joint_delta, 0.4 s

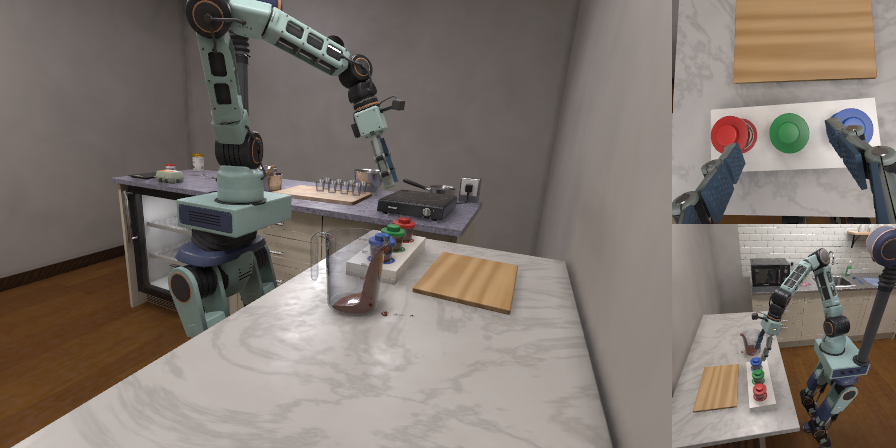R joints -105 -34 -73 126 -51 52 45, 451 91 223, 37 9 -92, 22 -98 0, 85. Torso joints 420. Base. Camera 761 -850 351, -43 87 -25, 89 45 4

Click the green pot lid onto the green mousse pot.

done
